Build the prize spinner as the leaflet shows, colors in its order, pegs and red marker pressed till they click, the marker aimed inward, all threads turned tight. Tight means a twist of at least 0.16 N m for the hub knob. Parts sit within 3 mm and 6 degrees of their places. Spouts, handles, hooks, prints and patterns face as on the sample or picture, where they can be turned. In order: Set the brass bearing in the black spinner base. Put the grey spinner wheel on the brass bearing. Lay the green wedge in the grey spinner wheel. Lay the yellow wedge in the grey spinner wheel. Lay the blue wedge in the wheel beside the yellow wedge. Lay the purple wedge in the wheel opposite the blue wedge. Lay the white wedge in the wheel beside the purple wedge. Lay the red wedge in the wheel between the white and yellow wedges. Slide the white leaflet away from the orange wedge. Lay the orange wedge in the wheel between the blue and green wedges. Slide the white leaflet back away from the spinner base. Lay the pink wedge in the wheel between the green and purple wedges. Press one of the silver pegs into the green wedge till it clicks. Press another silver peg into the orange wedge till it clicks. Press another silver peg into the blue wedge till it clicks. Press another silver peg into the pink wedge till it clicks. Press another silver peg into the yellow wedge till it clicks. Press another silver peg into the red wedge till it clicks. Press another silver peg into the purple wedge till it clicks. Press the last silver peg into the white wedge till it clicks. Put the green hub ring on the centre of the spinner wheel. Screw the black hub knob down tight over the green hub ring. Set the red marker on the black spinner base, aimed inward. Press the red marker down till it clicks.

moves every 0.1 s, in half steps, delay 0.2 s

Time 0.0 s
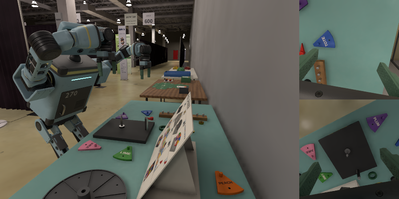C516 R437528490499600500541501591110e387490433 L488544574500600501542499591110e443492636

hold
R500494500e508510497 L500494500e496490499
R499480501e521520495 L500480500e490470496
R499464499499500499500e527516497 L500462500499500499500e486450495
R499450499e524504503 L499448499e484440494
R499446501e517492508 L499444501501500499500e485440492
R499452501e512486508 L499450501e490446493
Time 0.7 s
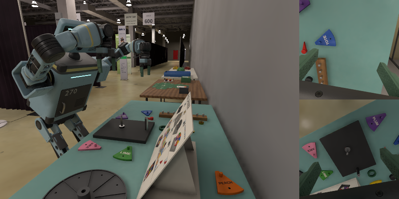C516 R436519490500600499541501591110e391493433 L488534574501600500542500591110e441482635

R500458500e507480507 L500456500e491448495
R500462500e505478507 L500462500e491448495
R501462499e503480508 L500464500e493448493
R503472500e500482506 L503472500e495450493
R504490498e499490501 L504492498e500468492
